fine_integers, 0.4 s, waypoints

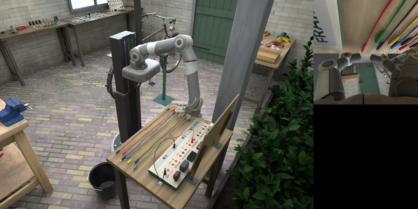R 531 24 37, -26 52 -82, -97 -19 18, 23, tips 0 -25 158, 30 122 159, 0 22 160, -30 125 157. Base. Camera 973 -1177 1039, -43 68 -59, 84 54 1
53061,2425,3724,-20986,18363,8208,2306,0,-2461,15833,3034,12219,15925,0,2175,16018,-3034,12461,15707,0,0,0

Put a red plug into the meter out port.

52979,2626,744,-20941,18443,8120,2346,0,-2425,15815,3034,12603,15542,0,2187,16010,-3034,12471,15738,3,-1,8
